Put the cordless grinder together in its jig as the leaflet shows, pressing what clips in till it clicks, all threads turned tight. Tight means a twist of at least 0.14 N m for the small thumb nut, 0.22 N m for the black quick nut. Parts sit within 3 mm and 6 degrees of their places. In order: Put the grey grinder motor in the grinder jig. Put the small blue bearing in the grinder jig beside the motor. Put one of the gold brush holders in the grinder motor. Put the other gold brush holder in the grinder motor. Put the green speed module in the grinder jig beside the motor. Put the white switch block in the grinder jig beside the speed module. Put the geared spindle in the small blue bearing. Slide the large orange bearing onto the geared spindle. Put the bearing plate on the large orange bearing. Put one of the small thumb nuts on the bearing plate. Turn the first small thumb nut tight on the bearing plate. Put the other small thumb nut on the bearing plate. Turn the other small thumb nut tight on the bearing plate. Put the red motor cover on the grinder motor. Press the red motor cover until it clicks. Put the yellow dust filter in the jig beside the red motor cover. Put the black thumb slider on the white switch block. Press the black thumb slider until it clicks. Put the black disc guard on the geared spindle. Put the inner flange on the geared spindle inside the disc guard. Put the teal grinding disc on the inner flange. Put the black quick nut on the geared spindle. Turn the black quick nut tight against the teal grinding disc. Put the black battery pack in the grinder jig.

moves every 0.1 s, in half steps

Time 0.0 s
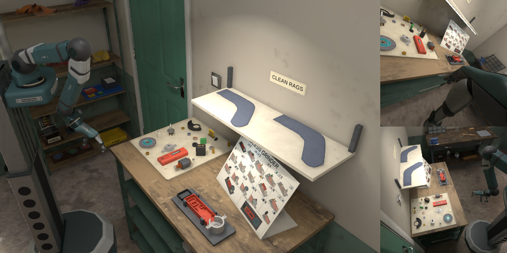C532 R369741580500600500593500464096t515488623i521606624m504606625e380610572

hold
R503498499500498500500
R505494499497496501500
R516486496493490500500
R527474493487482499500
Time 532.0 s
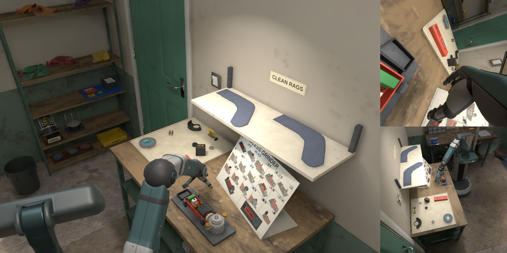C532 R510764542550585513474500597048t515504625i516591626m506543574e470667440

R425514588502484501500t500515500i500482500m500500497
R424514587500484500500t500504500i500495500m500500499
R426514586500486500500t500497499i500505499m500500501
R426514586502486501500
R425514585502486501500m500500501
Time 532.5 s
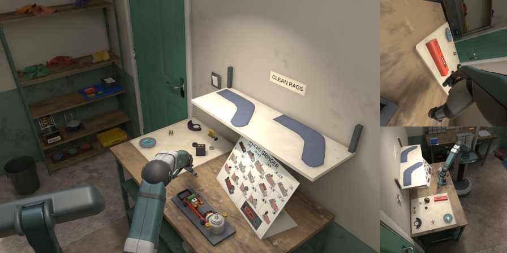C532 R493768565548586520462500592044t515506624i516588625m506543574e465679453

R424514587502486501500
R425514588502488501500
R429516586502488501500
R432514581503490499500
R441512570503490499500
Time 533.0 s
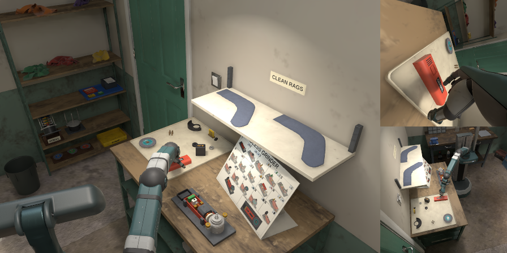C532 R475771587545586525452500588047t515504624i516590625m506543574e459700466

R457506548
R474504527502496501500
R489498510
hold
hold
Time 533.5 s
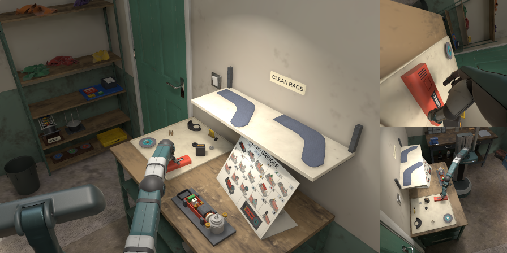C532 R469772594544586527450499586047t515504624i516590625m506543574e457711469

R500500500
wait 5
R501504498500500500500
R503512499
R503520499
R503528499
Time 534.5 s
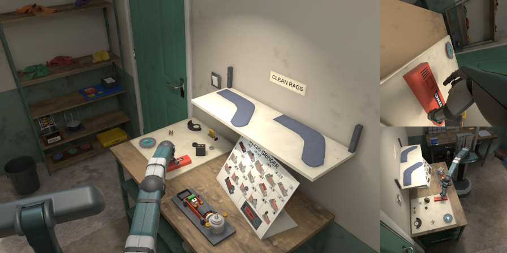C532 R469775593544586527450499586047t515504624i516590625m506543574e457711470

R501530498
R501530498
R500524500
R500516500
hold
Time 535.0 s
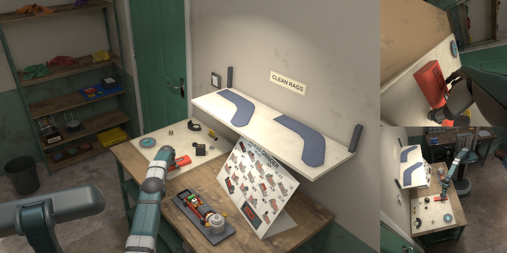C532 R469781593545585527450499586047t515504624i516590625m506543574e457714470

hold
Rt500506500i500493500
R500500500
Rt500506500i500493500
Rt500505500i500494500
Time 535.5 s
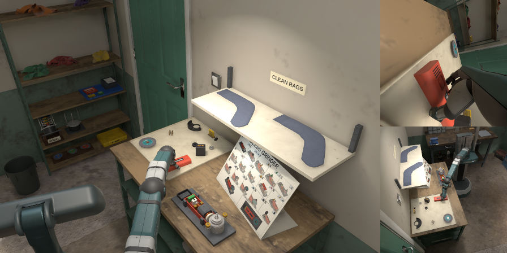C532 R469781593545585527450499586038t515510624i516583625m506543574e457714470

Rt500505500i500494500
Rt500499500i500500501
Rt500505500i500495500m500500499
Rt501511499i501489499m500500497
Rt501517499i501484498
Rm500500497
R500498500t501517498i501483498m500500497
R500492500m500500497
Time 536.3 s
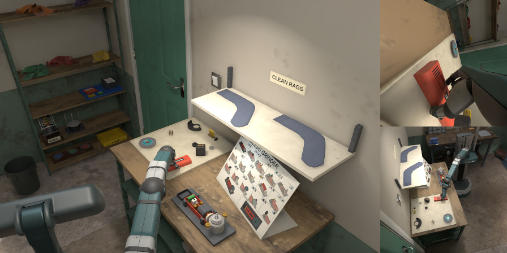C532 R469781593545585527450499586034t515512624i515580625m506543570e457714470

R501480498m500500497
R506460490m500500497
R515448476500502500500
R531450449500504500500m500500497
R547464423500508500500
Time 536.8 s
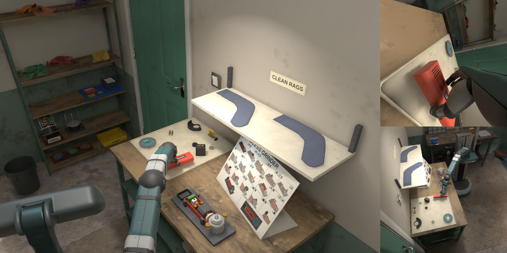C532 R474771586545585526452499587034t515512624i515580625m506543566e458701466

R557476406500510500500m500500497
R560482401500510500500
R560486401498510499500
R563486400497512501500t500516498m500502499
R563486400497512501500
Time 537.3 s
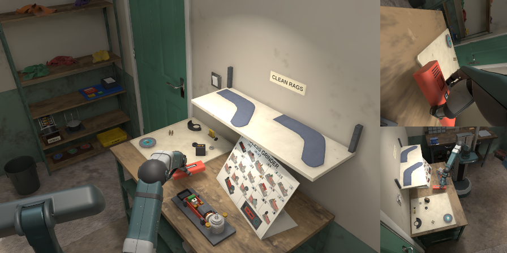C532 R488767561548585522460499592035t515512624i515580625m506544563e463677451

R565486401497514501500
R565486401498514499500
R565486401498514499500
R565484401498516499500
R565484401497516501500
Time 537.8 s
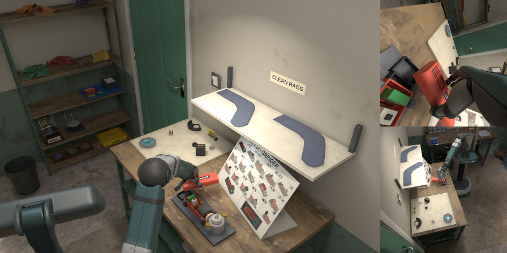C532 R503763536550585516471499596035t515512624i515580625m506545563e466663436

R565486401497518501500
R566486400498518499500
R567484401498518499500
R566484402498520499500
R562486409498520499500
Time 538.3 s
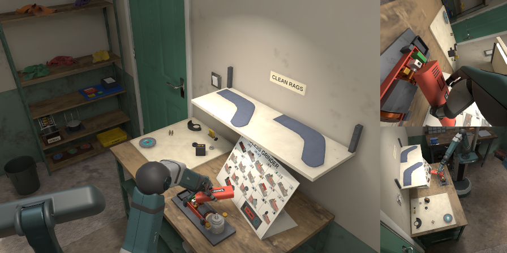C532 R518759510552585508487499599035t515512624i515580625m506545563e468655421

R557488418498518499500
R540492442498512499500
R524496468498508499500
R513498487
hold
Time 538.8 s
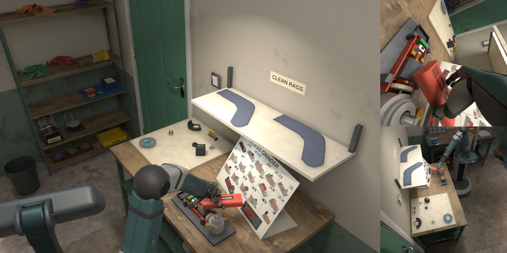C532 R525758500553585503494500600035t515512624i515580625m506545563e468652414

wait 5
R500500500
hold
hold
B501500500
B506500500
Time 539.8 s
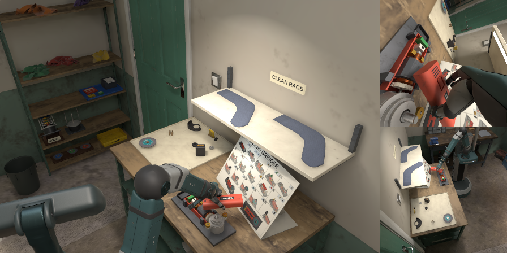C532 R525758500553585503494500600035t515512624i515580625m506545563e468652414

R500500500 B515500500
B524500500
B533500500
B540500501
B547500501
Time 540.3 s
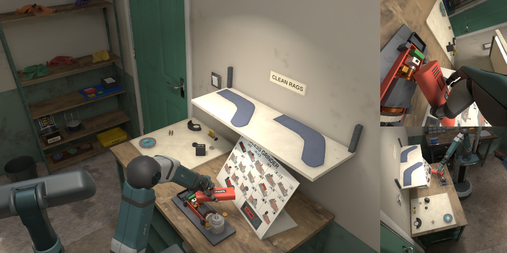C532 R516758512553585503494500600035t515512624i515580625m506545563e460652425

B553500501
B559500501
B564500501
B569500501
B572500501
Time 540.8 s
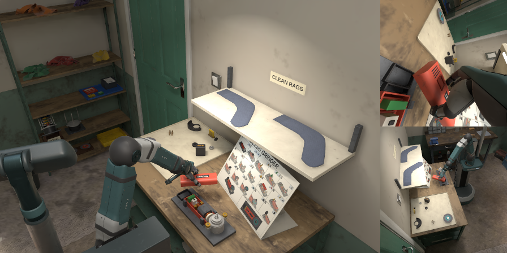C532 R498758538553585503494500600035t515512624i515580625m506545563e443652450

B575500502
B576500502
B576500501
B575500501
B573500501
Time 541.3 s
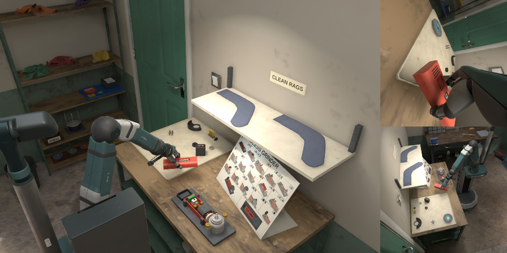C532 R477758567553585503494500600035t515512624i515580625m506545563e421652481

B571500502
B568500501
B564500501
B559500501
B553500501
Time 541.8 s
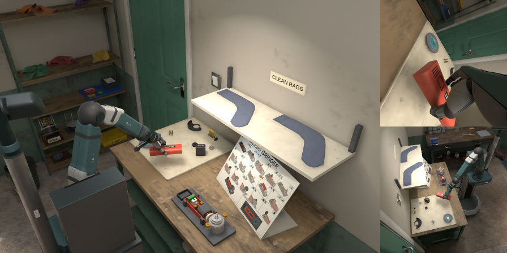C532 R456758598553585504493500600035t515512624i515580625m506545563e401652509

B546500501
B538500501
B530500501
B523500500
B515500500
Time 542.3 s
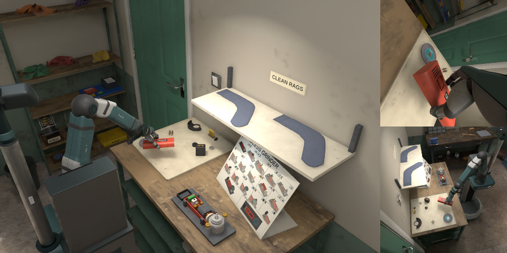C532 R446758611553585504493500600035t515512624i515580625m506545563e390652524

B507500499
B501500492
B499500479
B499500463
R500500500t499516498 B500500450
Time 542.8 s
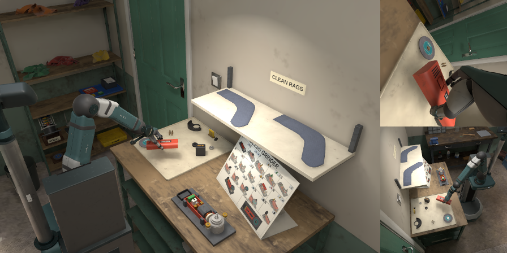C532 R452758608553585501498500600035t515512624i515580625m506545563e391652525

B500500439
R501498498 B500500430
B500500424
R503500499 B500500422
B500500423
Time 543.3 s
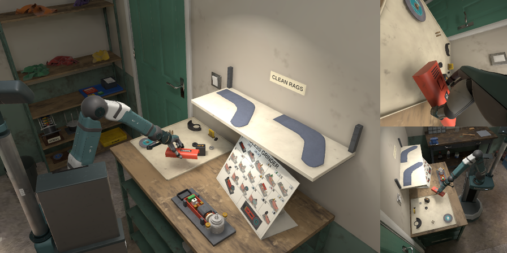C532 R483758585551585486525500597035t514513624i515580625m506545563e400652521

B500500426
B500500434
B500500443
R497498501 B500500455
B500500469
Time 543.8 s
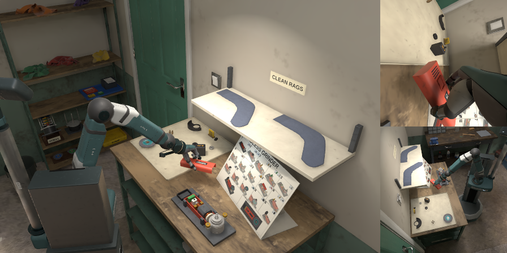C532 R500758563548585477544500590035t513513624i515580625m506545563e408652516

Rt502516498 B500500485
R499500502
hold
hold
hold
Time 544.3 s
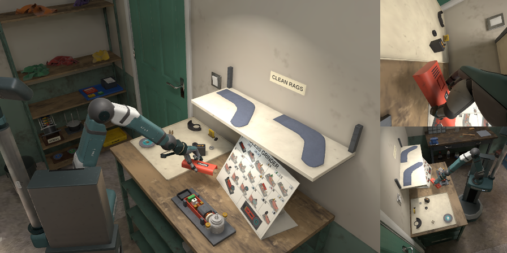C532 R501758560547585476546500589035t514512624i515580625m506545563e408652516

R500500493500502500500
R500500484500504500500
R500500462502510501500
R501498437502514501500
R503498415503520502500
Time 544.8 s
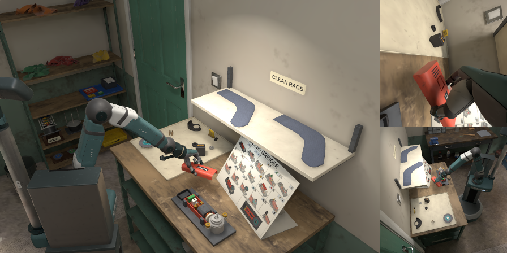C532 R501758551545585473552499585035t514512624i515580625m506545563e407651513

R504498402502524504500
R502500396502526504500
R503500394503528502500
R504500393503528502500
R505500391503528502500
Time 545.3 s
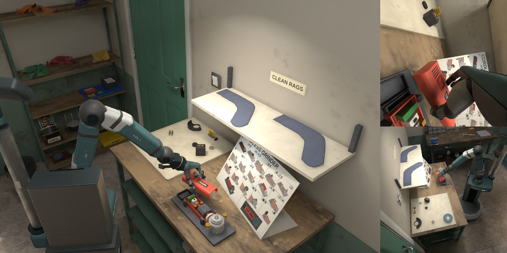C532 R501758526535587467571498571035t514512624i515580625m506545563e403650507

R503504394502528504500
R504508404502526501500
R503520429502518501500
R501530456500510500500
R501528479
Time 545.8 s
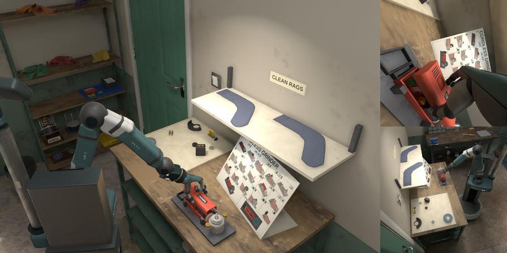C532 R501763508529588463581498558035t514512624i515580625m506545563e405650503

R501518491500502500500
R499508497
hold
R500500500
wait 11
R499502502
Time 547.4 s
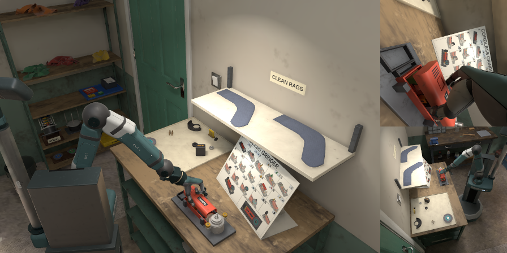C532 R501765508529589463582498558035t514512624i515580625m506545563e407651503

R499506502
R500512500
R501514498
R499512497498498499500
R498508499
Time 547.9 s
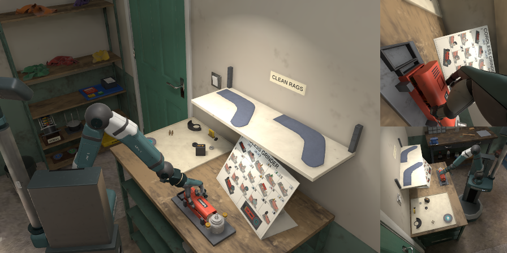C532 R501767507529588463581498558035t514512624i515580625m506545563e409651503

R499504502500500500500
hold
R500500500
hold
hold
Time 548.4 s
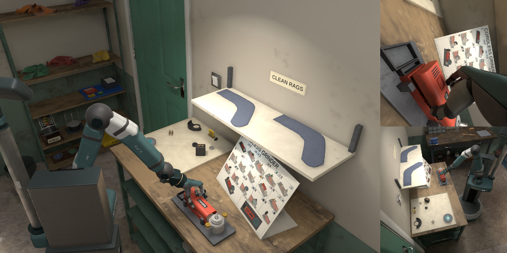C532 R501768508529588463581498558035t514512624i515580625m506545563e410651503

hold
hold
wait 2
R500502500
R500504500
R500506500
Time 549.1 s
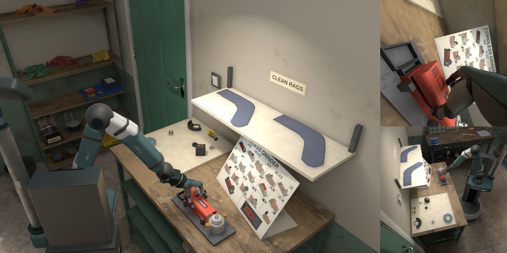C532 R501768508529588463581498558035t514512624i515580625m506545563e410652503

R500508500
R500508500
R500506500
hold
hold
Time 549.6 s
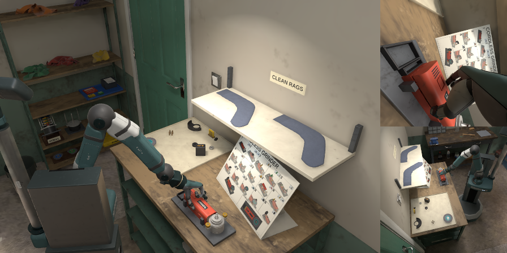C532 R501770507529588463581498558035t514512624i515580625m506545563e411652503

hold
R500502500
R500504500
R500504500
R500504500t501512499i501487498
Rt500504500i500496500
Rt500499500i500501500
Rt500497500i500503500
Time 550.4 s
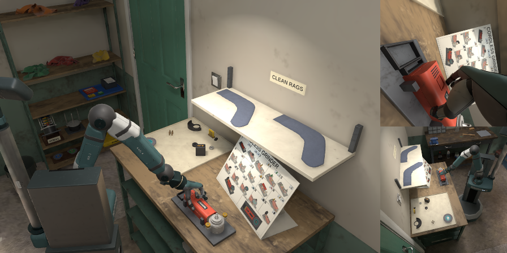C532 R501771507529588463581498558037t514511624i515582626m506545563e412652503

Rt500495500i500505500
Rt501494500i500507500m500499505
Rt501496500i500505500m500498507
Ri500502500m500498507
Rm500500506
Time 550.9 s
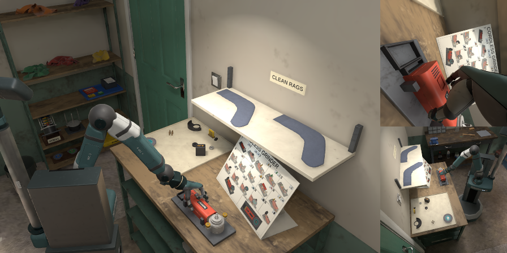C532 R501771507529588463581498558045t515506624i515588626m506543569e412652503

R500494500t500501500m500500505
R500488500t500501500
R500476500
R500470500
R500472500
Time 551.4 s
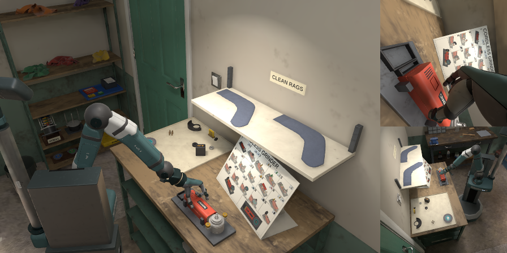C532 R501766507529588463581498558045t515506624i515588626m506543574e409651503

R500482500
hold
R500498500
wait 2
R498498499502502501500
R496496500504506500500
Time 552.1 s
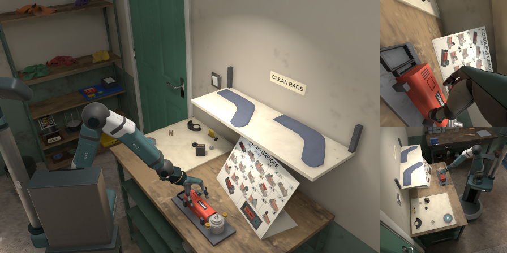C532 R501764507529588463582498558045t515506624i515588626m506543574e406650503

R494492499511512505500
R489488498516518508500
R488484497521524508500
R484484495524528510500
R484484495524530510500
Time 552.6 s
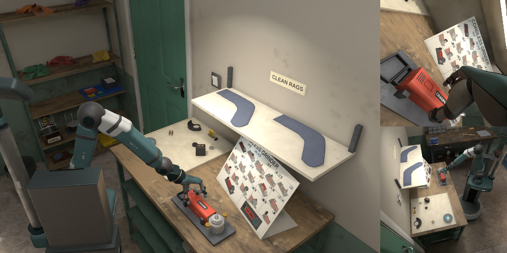C532 R498762507520594471589495545045t515506624i515588626m506543574e402649502

R485482493524530510500
R485482493524532510500
R484484495524532510500
R484486495523530509500
R484490495520528510500
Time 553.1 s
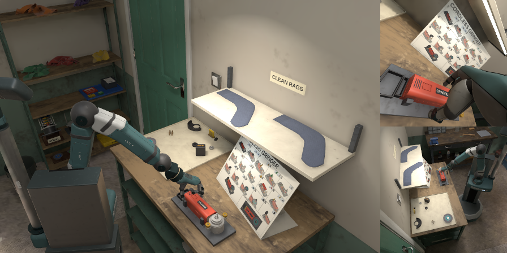C532 R493758507505599491599497515045t515506624i515588626m506543574e397648502

R487504494516524508500
R490520497513518506500
R495526497
R498520499502504501500
R500512500
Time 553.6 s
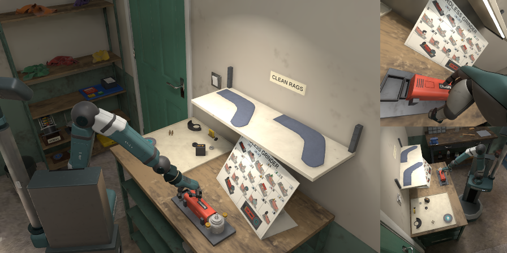C532 R491761507500600500600500502045t515506624i515588626m506543574e398648501

R500510500500500500500
R500512500
R500514500
R500516500
R500516500
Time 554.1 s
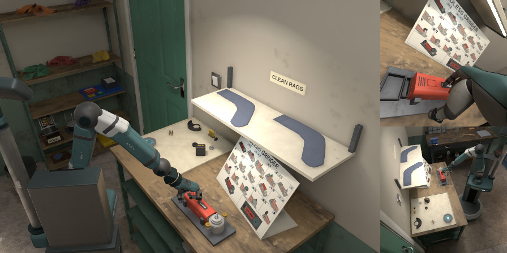C532 R491764507500600500600500502044t515506624i515588626m506543574e400649501

R498522499
R498526499i501500500
R498528499
R498528499
hold
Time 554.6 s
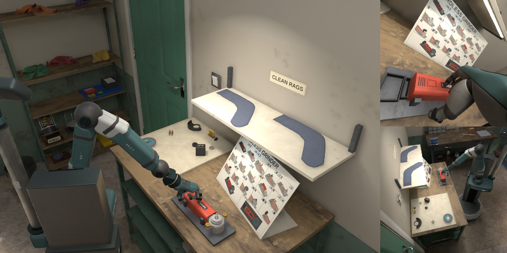C532 R492765507504600500600496502044t515506624i515586625m506543574e401649501

hold
R498522499
R498516499i501502501
R498504499
R498490499
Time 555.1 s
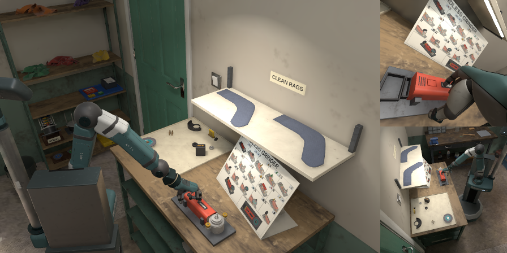C532 R491764507503600500600497501045t515506624i515588625m506543574e401649501

R500478500i501501501
R500468500
R500472500i500499500
R500482500
hold
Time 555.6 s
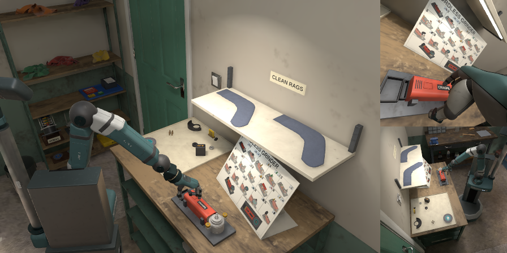C532 R491759507500600500600500502044t515506624i516587626m506543574e396648501

hold
hold
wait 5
R502500501498498499500t500499500i499501500
R504502500497494498500
R506504501492488498500
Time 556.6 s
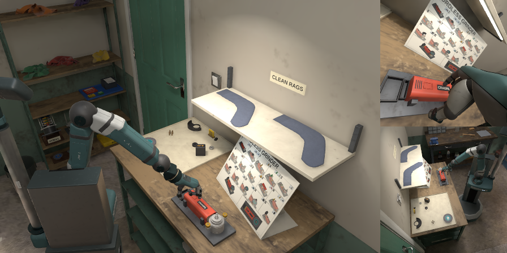C532 R491759507501600499600499503045t515506624i515588626m506543574e396648501

R511508502487482494500t500499500
R514510504484476492500
R514510504479472492500
R516510505479472492500
R516512505477472491500
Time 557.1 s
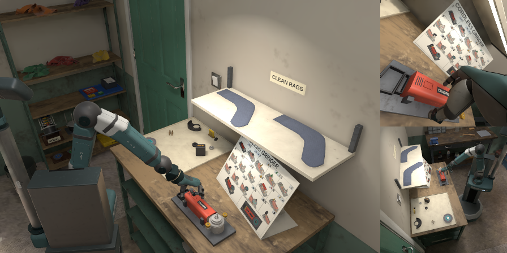C532 R495761507508599485597496524046t515505624i515588626m506543574e400649502

R515512507478472489500
R515512507477472491500
R514512504477472491500
R514512504477472491500
R512512503480476490500
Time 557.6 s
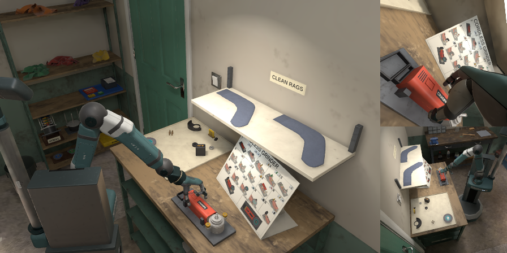C532 R499764507521593469587496548046t515505624i515588626m506543574e405650503

R511510505482480491500
R508508502487486494500
R503506502492492498500
R502506501
R500510500
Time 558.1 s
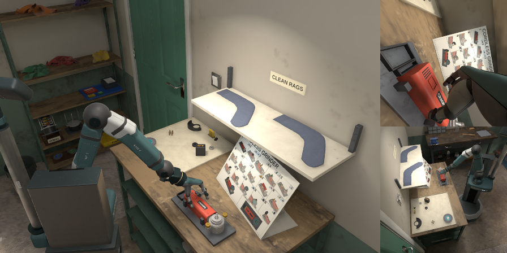C532 R501765507529588463581498558046t515505624i515588626m506543574e408651503

R500518500
R500526500
R499524502
R500516500
hold
